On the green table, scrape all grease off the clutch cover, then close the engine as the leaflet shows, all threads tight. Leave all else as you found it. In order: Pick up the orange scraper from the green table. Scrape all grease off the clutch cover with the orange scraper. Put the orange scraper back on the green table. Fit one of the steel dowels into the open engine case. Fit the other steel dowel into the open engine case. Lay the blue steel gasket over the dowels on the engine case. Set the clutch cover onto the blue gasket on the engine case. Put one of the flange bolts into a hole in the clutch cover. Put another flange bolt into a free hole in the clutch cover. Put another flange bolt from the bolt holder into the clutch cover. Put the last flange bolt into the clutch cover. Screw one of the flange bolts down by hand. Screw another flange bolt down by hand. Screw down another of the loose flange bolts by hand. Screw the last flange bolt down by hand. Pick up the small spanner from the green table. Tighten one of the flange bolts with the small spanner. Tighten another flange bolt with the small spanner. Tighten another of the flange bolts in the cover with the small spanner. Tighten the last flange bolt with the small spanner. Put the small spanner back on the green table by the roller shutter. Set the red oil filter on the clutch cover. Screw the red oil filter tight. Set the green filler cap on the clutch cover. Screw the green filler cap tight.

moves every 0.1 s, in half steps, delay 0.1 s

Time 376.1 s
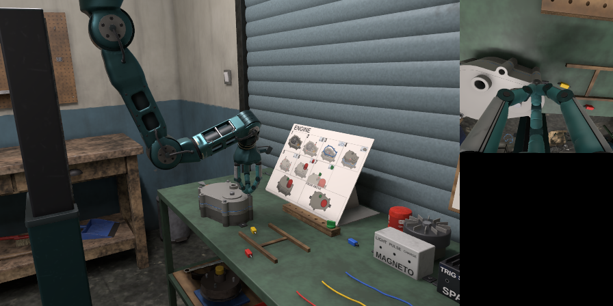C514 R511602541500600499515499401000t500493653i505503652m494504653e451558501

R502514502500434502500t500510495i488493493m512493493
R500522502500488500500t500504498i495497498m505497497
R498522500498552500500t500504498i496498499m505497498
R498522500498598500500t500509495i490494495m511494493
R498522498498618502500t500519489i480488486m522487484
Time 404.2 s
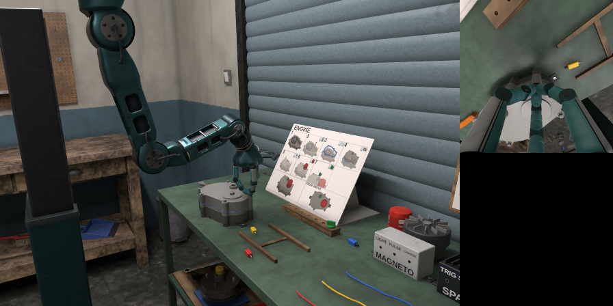C514 R511604541501600500433500426000t500491652i507504652m494503650e442560499

R500494500500416500500t500504499m501499499
R502496498500388500500
R502498500500380500500m502499499
R502498500500380500500
R504500502500384502500i497498498
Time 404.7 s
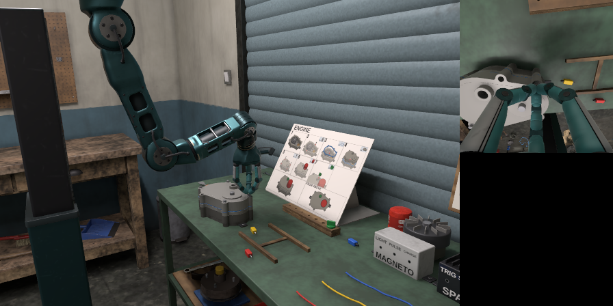C514 R511603541501600499497499400000t500492652i507504652m493504651e450558500

R504510502500420502500
R500520500500470502500
R498516498500534500500
R498516498498588500500
R498514500498616502500t500511495i488493493m510494495
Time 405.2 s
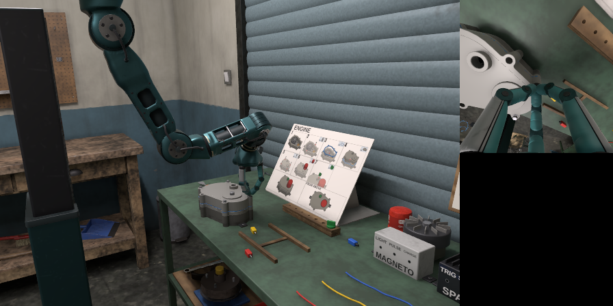C514 R511604541501600500535500406000t500492652i507504652m494503650e455556502

R498514500500622502500t500519488i477487483m520488486
R498514500500620500500t500523486i472484478m525486482
R496514500500616500500t500523485i471484477m526485480
R496504502502584498500t500524485i471483477m526485480
R496492502502538498500i470483476m527485479
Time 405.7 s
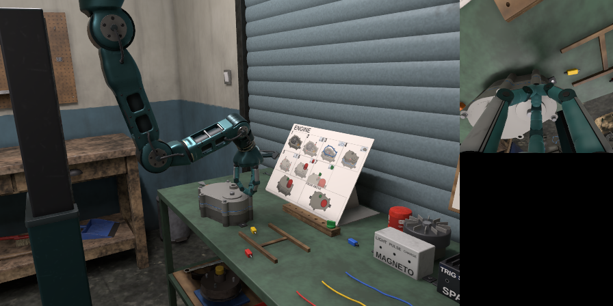C514 R512604541500600499442499418000t500494652i506503651m495503649e443560499

R498490504
R500492504
R500496500i470483475m528484478
Rt500525484
Ri469482475
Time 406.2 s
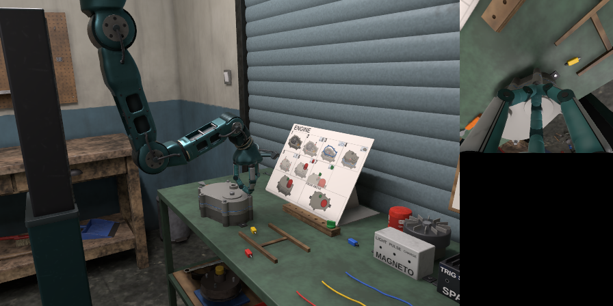C514 R511603541501600500430500429000t500494652i506503652m495503650e441560499

Ri469482474
hold
R500494500t500521486i474485478m524486481
R500492500t500515491i481489486m517490489
R500494500t500508495i489494493m509495495
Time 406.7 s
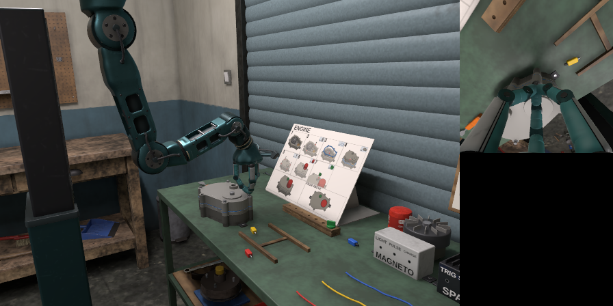C514 R511602541501600500430500429000t500493653i506503653m495503651e441560499

Rt500503498i496497497m502499499
Rt500503498
hold
Rt500502498i496498498m502499499
Rt500488504i509505504m489506505
Rt500461507i531518507m467519508
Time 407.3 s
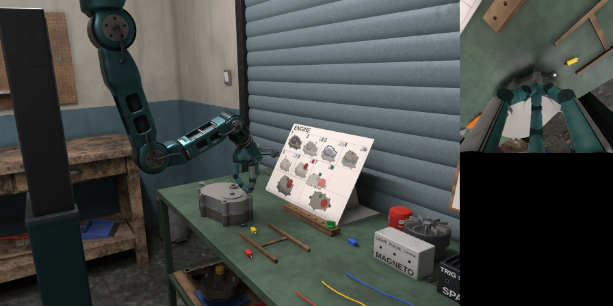C514 R511601541501600500430500429002t500489653i508505654m492505653e442560499

Rt500437503i556532503m446531505
Rt500439496i557533496m449530498
Rm464521494
Rt500482495i520511494m470517494
Ri507504497m468518492
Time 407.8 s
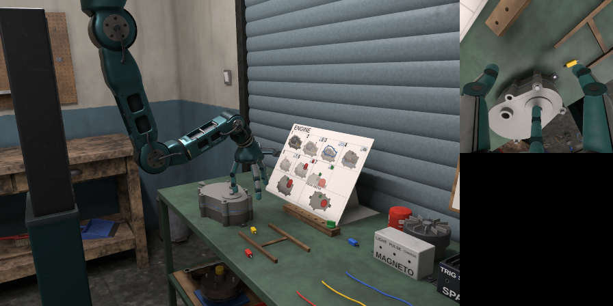C514 R513601541502600500430501429126t500419654i569540655m455526660e442560499

Rt500497499m465520490
Rt500499499m461522486
R484504503t500508499i497498499m471517489
R482502503t500514500i492495500m482510492
R482500503t500515500i490494500m489506494
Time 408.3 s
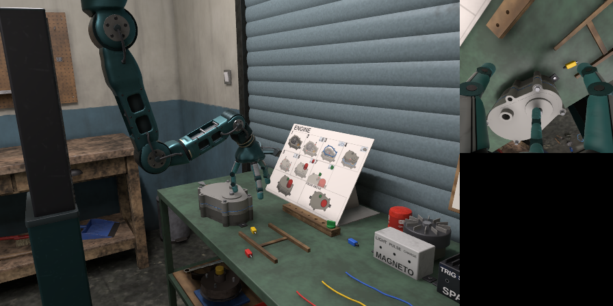C514 R514601541502600500430502429129t500419653i571541653m451528657e442560499

Rt500513500i491495500m497502497
Rt500510500i491495500m508496499
Rt500508500i491495500m509495500
Rt500506500i491495500m509495500
Rt500505500i491495500m510494500
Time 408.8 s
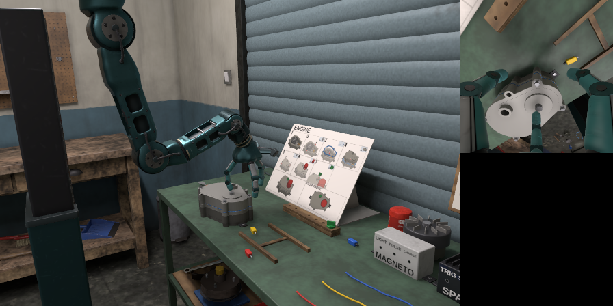C514 R511601541501600500430500429108t500438653i556532653m448530653e442560499

Rt500505500i491495500m510494500
Rt500506500i491495500m510494499
Rt500507500i490494500m510494493
Rt500508500i490494498m510494489
R500500500t500508499i490494492m508496489
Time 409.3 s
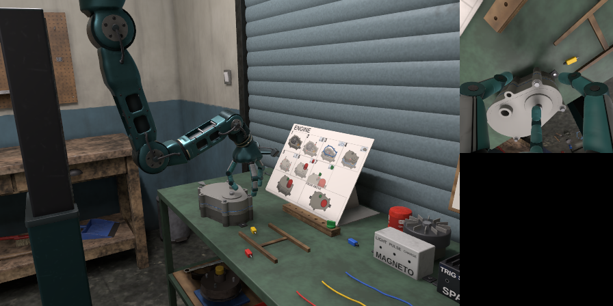C514 R511601541501600500430500429078t500447653i542524653m464521649e442560499

Rt500511494i490494487
Rt500512490i496498493m502499495
Rt500511489i496498493m501499497
Rt500505494i497499496
Rt500503496
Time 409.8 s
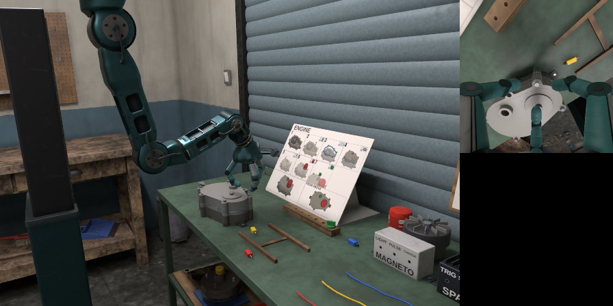C514 R511601541501600500430500429053t500464642i531518641m471517638e442560499

Rt500502497
Rt500502501i498499499m503498499
R500486500t500499501i500500499m501500500
R500468500t500500499i501500500m499500501
R504460504494488500500m499501500
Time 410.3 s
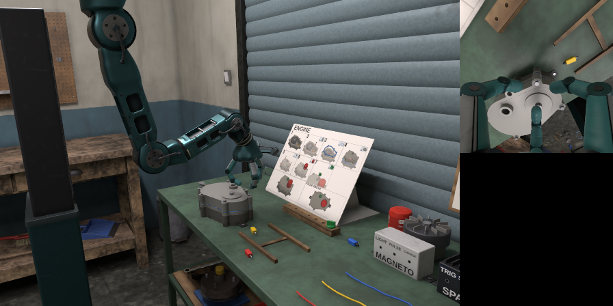C514 R511599541501600500430501429049t500466641i528516638m472516638e442560499

R510464508488470501500t500501498
R519472513484452499500
R525484515482442499500
R527490517482440499500
R527492519484438497500
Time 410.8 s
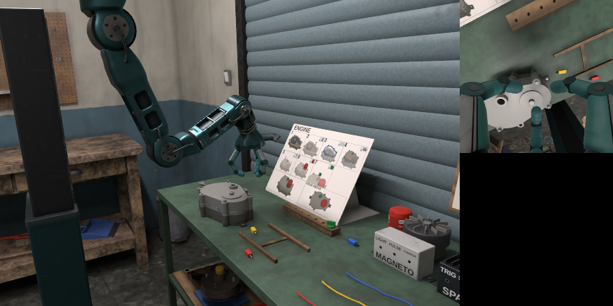C514 R516591543504599488461490409050t500467638i529517638m472516637e451557504

R529494521486438497500
R533494520486438497500
R535494522488438497500
R535496522490436496500
R537496522490436494500
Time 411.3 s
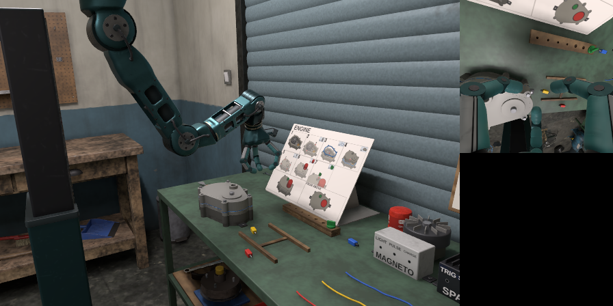C514 R524590549517597481517478404050t500467638i529517638m471516637e462551511

R539496522490436494500
R541496522490436494500
R541494524492438492500
R541492524494438492500
R541492524494436492500
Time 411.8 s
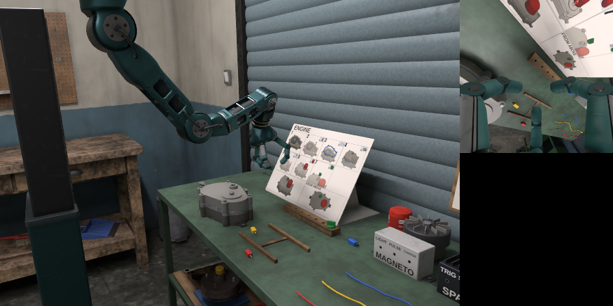C514 R536589555533594487565467432050t500467638i529517638m471516637e472544518

R541490524494436492500
R541488522492436492500
R541484522492436490500
R541482522493438488500
R539478522493438488500
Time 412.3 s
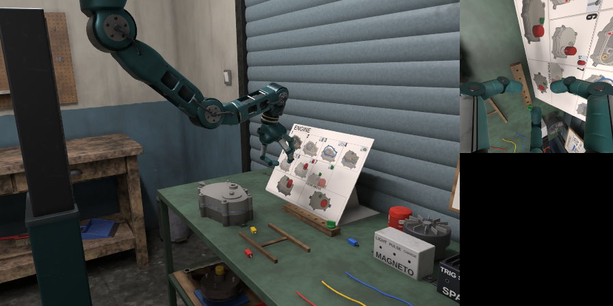C514 R547585562543590503589458482050t500467638i529517638m471516637e481535523

R539476520491438488500
R537474518489436489500
R535472516489436489500
R533468516489438489500
R531466517489438487500
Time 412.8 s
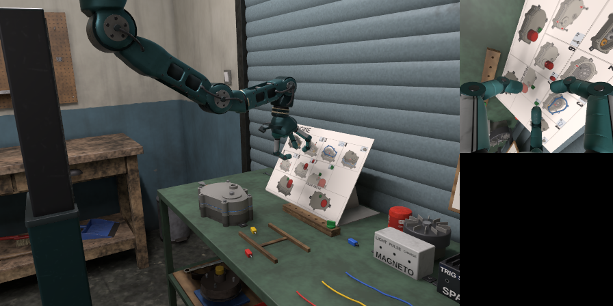C514 R557578567545587522578450537050t500467638i529517638m471516637e488524527

R531464517489438487500
R529462515489438487500
R529460515489438485500
R529460515487440485500
R527460515487440483500
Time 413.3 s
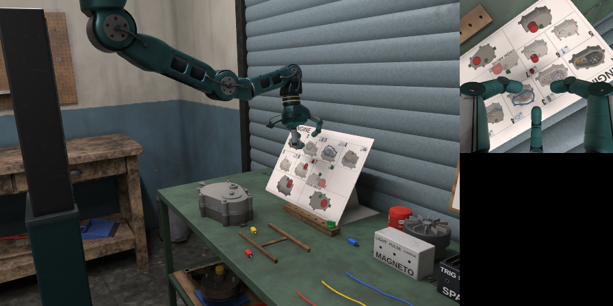C514 R565568572538584538537448577050t500467638i529517638m471516637e493515530

R525460515487440483500
R523460515485440483500
R525458513485440481500
R523458513485440481500
R523458513483442479500
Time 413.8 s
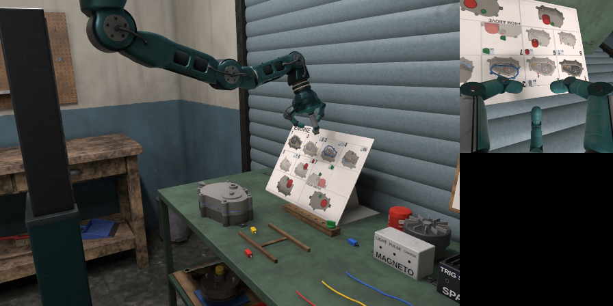C514 R572557575527585546480458589050t500467638i529517638m471516637e496508532

R521458515483444479500
R521458515481444477500
R521460515481444477500
R521460515481444475500
R521460515479444475500
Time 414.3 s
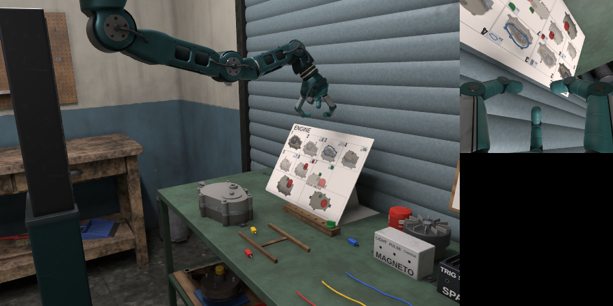C514 R578546579521588543430482570050t500467638i529517638m471516637e497502533

R521462517477446473500
R521462517477446473500
R519466517477448471500
R521466517474450469500
R519468517472450469500
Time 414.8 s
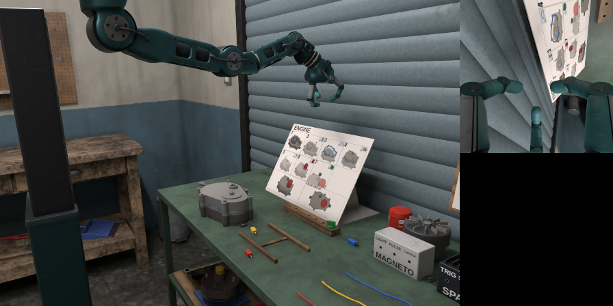C514 R583536583524591534405515527050t500467638i529517638m471516637e498498534

R519472515472452469500
R519480513470454469500
R517490511473462473500
R512496509479470479500
R506502506487482487500
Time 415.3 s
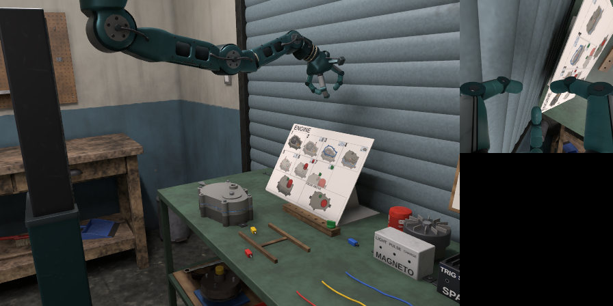C514 R588531587536591521410540481050t500467638i529517638m471516637e497497536

hold
hold
hold
hold
B500500498
B499500492
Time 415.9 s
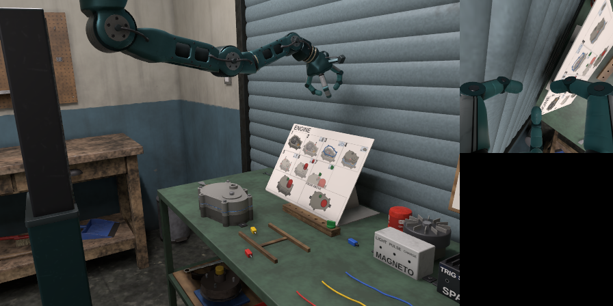C514 R589531587539590520413543474050t500467638i529517638m471516637e497498536

B499500485
B498500477
R502498496 B498500470
B497500463
B497500457
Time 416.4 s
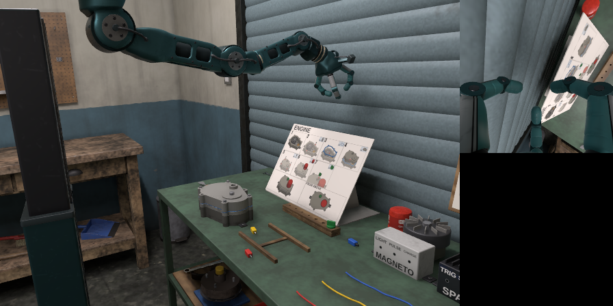C514 R596531572540590517412543481050t500467638i529517638m471516637e499498530

R500500498 B496500452
R500500498 B495500446
B495500440
B495500435
B494500431
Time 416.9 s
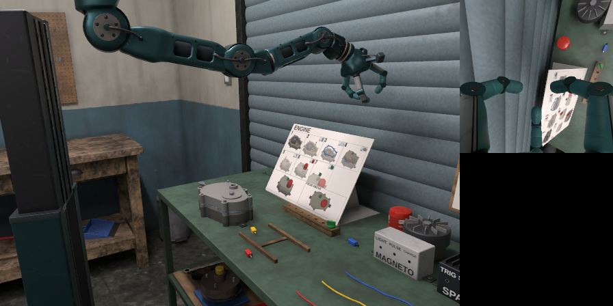C514 R608531532543590509410543499050t500467638i529517638m471516637e505498511

R500500498 B494500427
B494500423
R500500498 B494500420
B493500418
B493500416
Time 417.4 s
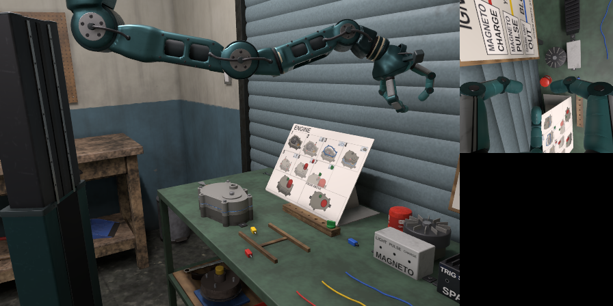C514 R611531474543590496413543524050t500467638i529517638m471516637e506498483

B493500414
B493500413
B493500414
B493500415
B493500416
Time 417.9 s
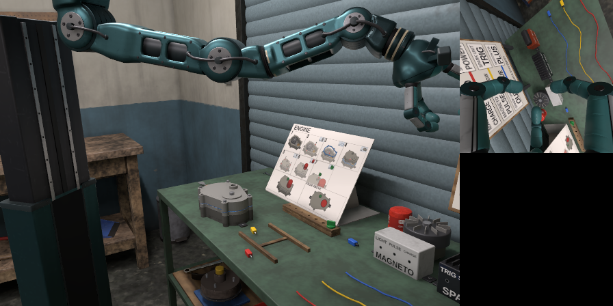C514 R595531410540590483425543550050t500467638i529517638m471516637e498498451

B493500417
B493500420
B493500423
B494500427
B494500431
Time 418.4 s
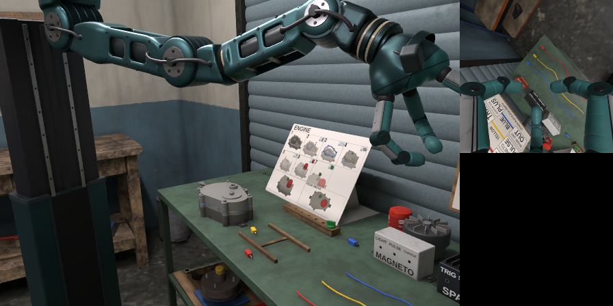C514 R562531357533590472443543570050t500467638i529517638m471516637e482498425

B495500436
B495500441
R502498502 B495500448
B496500454
B497500460
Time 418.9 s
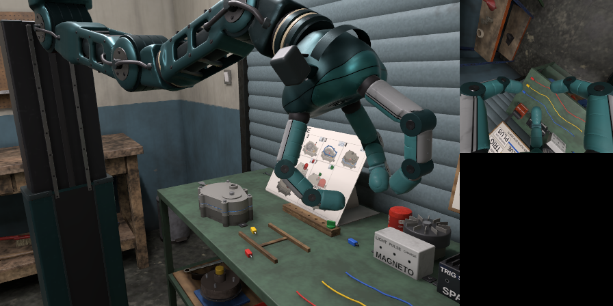C514 R526531324526590465461543582050t500467638i529517638m471516637e461498407

R502500502 B497500467
B497500474
B498500481
R502500502 B499500488
R502500504
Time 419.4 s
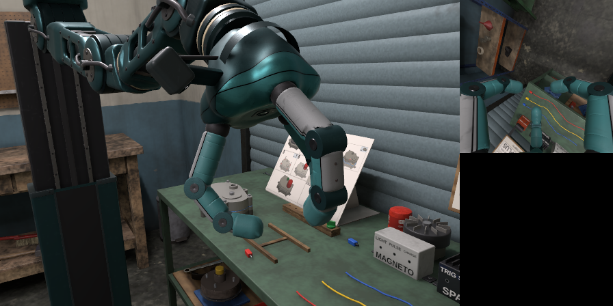C514 R511531314523590463468543585050t500467638i529517638m471516637e454498403

B495500503
B488500511
B478499518
B469499525
R498492510 B460499531
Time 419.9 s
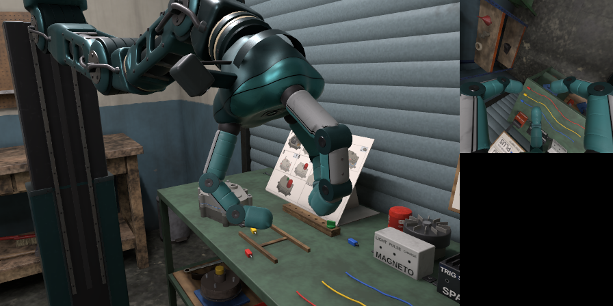C514 R515532324524590464465542584050t500467638i529517638m471516637e454498409

B452498537
R498496506 B446498545
B440497550
B436497554
B433497557
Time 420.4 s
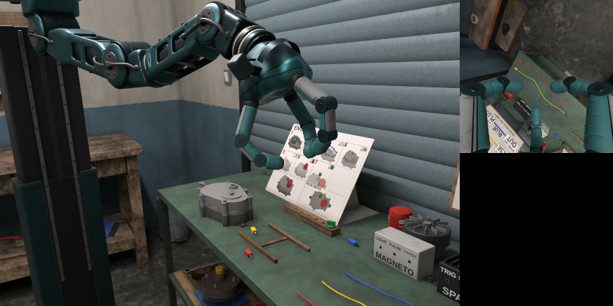C514 R524531370530590469452543577050t500467638i529517638m471516637e450498440

R496496502 B431496558
B430496560
R498498500 B432496558
B434496556
B437497553
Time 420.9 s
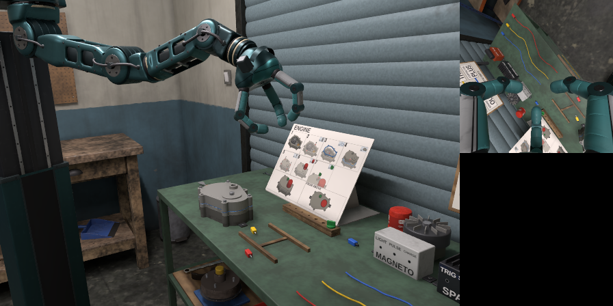C514 R523531432536590475436543564050t500467638i529517638m471516637e436498483

B442497548
B448497545
R502502496 B455498539
B463498530
B472499522
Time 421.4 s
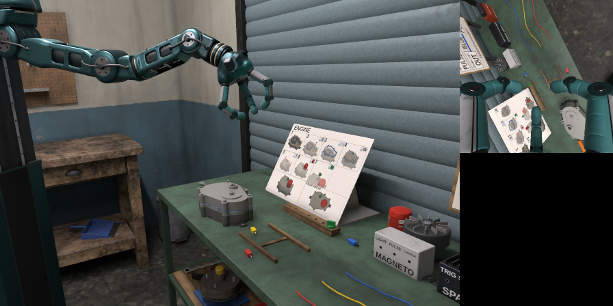C514 R513530478540590482426543552050t500467638i529517638m471516637e418498516

R506504494 B481499514
R504504490 B491499506
B499499505
B506499512
B511500525
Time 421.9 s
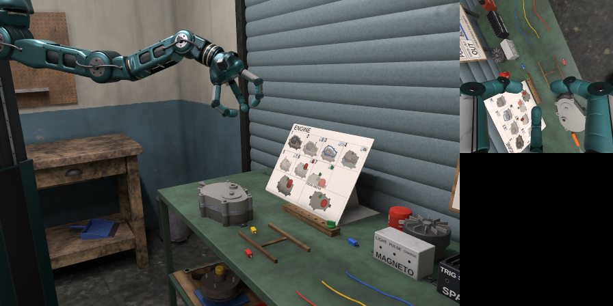C514 R510530487541590484424543549050t500467638i529517638m471516637e411498523

R504502504 B516500538
R504502508 B521500548
B526501558
R504502504 B530502568
B533502575
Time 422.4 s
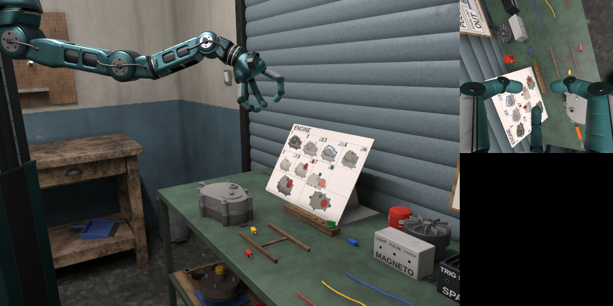C514 R528531513542590490418543537050t500467638i529517638m471516637e423498533

B535503578
R500500504 B537503584
B539504585
B540504585
B539504583
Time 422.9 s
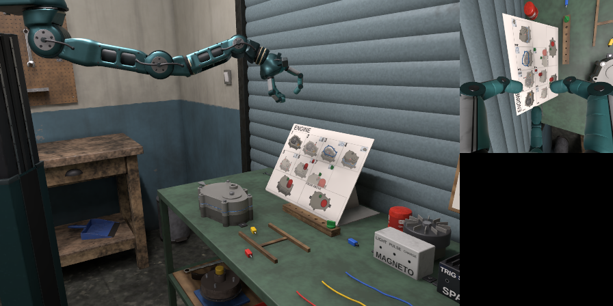C514 R550531571543590502411543513050t500467638i529517638m471516637e443498560

B538504580
B536504576
B534503570
R498498500 B531503561
R498498498 B527503553
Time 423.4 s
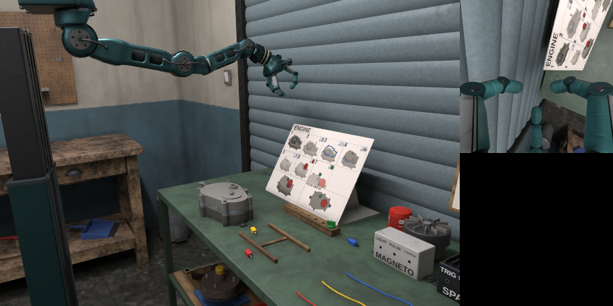C514 R555531632541590514410543487050t500467638i529517638m471516637e456498592

R500498496 B522502544
B517502533
B512502522
R498496494 B507501512
R500496494
